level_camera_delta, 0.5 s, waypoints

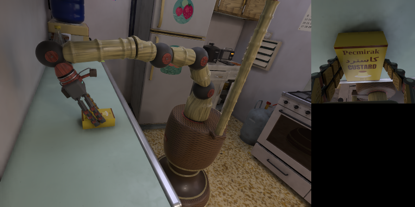R -182 397 603, 46 86 21, -40 0 92, 88. Camera 435, 7 45 89, 99 -16 0

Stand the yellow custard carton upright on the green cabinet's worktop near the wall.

R500492495502500503494
